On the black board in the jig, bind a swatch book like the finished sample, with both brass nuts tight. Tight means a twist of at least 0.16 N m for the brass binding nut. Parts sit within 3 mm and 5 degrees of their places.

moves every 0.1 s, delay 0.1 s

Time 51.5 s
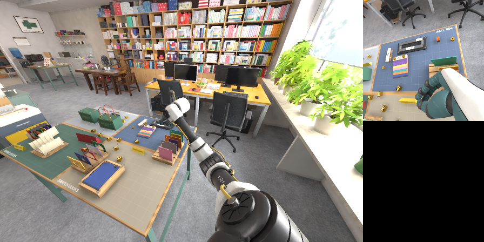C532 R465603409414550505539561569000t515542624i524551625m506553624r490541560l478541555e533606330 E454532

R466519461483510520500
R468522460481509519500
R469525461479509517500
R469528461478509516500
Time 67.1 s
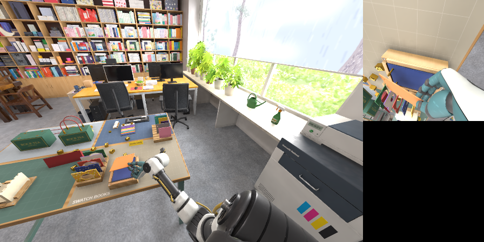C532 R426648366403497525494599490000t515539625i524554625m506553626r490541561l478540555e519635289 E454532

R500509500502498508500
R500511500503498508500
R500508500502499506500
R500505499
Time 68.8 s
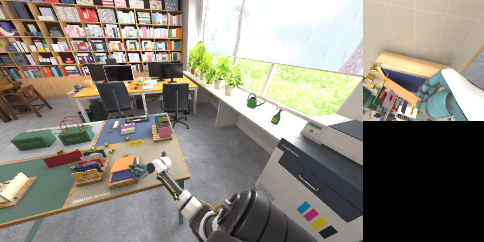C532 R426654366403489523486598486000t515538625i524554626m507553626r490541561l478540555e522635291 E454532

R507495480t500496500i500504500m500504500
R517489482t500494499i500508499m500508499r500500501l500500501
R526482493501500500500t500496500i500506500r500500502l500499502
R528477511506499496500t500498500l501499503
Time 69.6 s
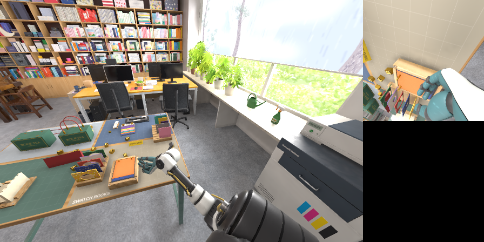C532 R443644375402502518504600509014t515533625i523561625m507561625r490541565l479539559e536631298 E454532

R530492546521495481500
R531490545520495480500
R532489544519494479500
R533488544518493478500
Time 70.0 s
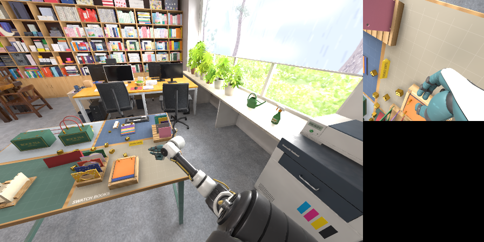C532 R456642394404525514528588538013t515533624i524560625m507561625r490540566l479539560e538624310 E454532

R533487542517491478500
R533486542516489478500
R534485541516488477500
R535484539517487476500
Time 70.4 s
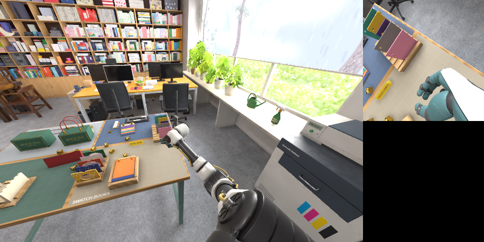C532 R470638411414551508545565561013t515533624i524560625m507561625r490540566l479539560e536616320 E454532

R536483537518486476500
R538481536517486476500
R538481534516486476500
R538480531515486476500
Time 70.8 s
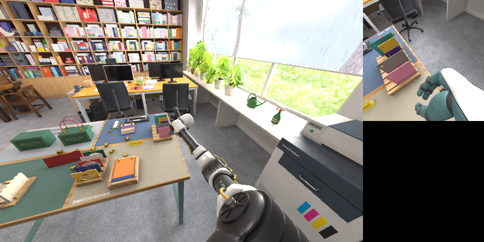C532 R486632426434575508547533582013t515533624i524560625m507561625r490540566l479539560e535609327 E454532

R537481528514487477500
R534482523512489479500
R527486516509492483500
R516491508505496490500
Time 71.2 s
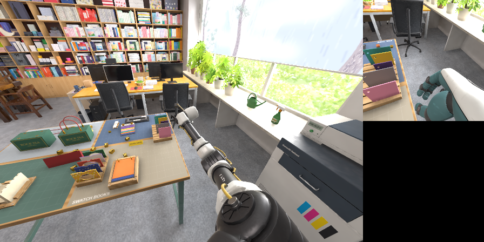C532 R499627436455588511539508592013t515533624i524560625m507561625r490540566l479539560e534604331 E454532

hold
hold
hold
hold
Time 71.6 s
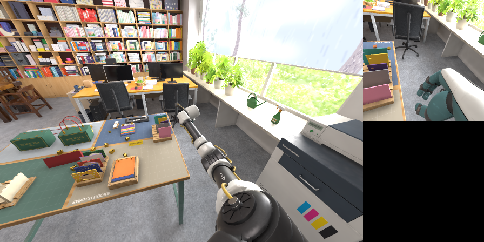C532 R502626437459590513538504593013t515533624i524560625m507561625r490540566l479539560e534602332 E454532

hold
B500498501
B499495503
B498492506
B497489508
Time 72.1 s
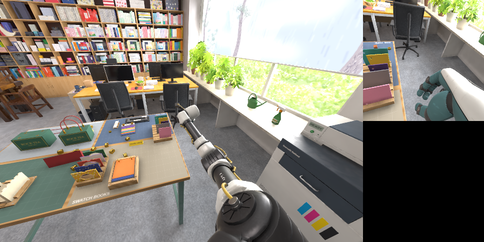C532 R503626437459590513538504593013t515533624i524560625m507561625r490540566l479539560e535603332 E454532

B497485510
B496482512
B496479515
B495476517
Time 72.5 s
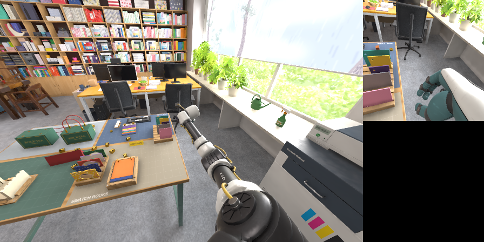C532 R503626438459590513538504593013t515533624i524560625m507561625r490540566l479539560e534602331 E454532

B494473518
B494470520
B494468522
B493465524
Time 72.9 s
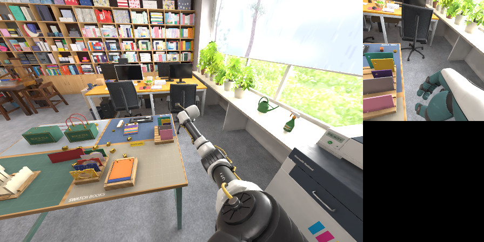C532 R502626438459590513538504593013t515533624i524560625m507561625r490540566l479539560e534602331 E454532

R500498499 B492463525
B492461527
B492460528
B492458529
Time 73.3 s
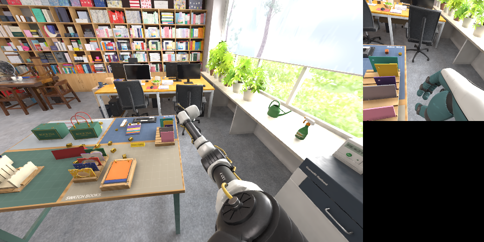C532 R502626438459590513538504593013t515533624i524560625m507561625r490540566l479539560e534602330 E454532

B492456530
B491455530
B491455530
B491454532
